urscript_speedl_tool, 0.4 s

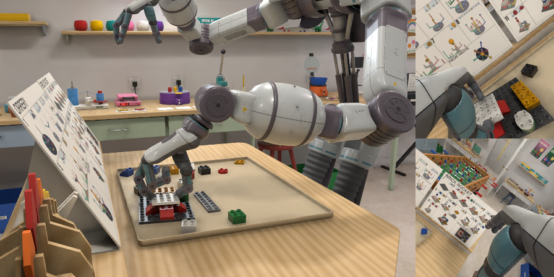R -247 -38 1478, 0 100 0, -90 0 -43, 119, tips 21 -14 152, 30 130 154, 6 130 155. L -104 338 887, 0 100 0, 98 0 17, 31, tips 24 -23 142, 24 -93 144, 9 -55 79. Camera 390, 0 22 98, 100 1 0

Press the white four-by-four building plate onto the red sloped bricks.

speedl(in_tool([0.000, 0.000, 0.000, 0.00, 0.00, 0.00]), a=5) # right
rq_move(0) # right
set_thumb([0.000, 0.000, 0.000]) # right
set_index([0.000, 0.000, 0.000]) # right
set_middle([0.000, 0.000, 0.000]) # right
speedl(in_tool([0.001, 0.004, 0.005, 0.00, 0.06, -0.02]), a=5) # left
rq_move(222) # left
set_thumb([0.000, 0.000, 0.000]) # left
set_index([0.000, 0.000, 0.000]) # left
set_middle([0.000, 0.000, 0.000]) # left
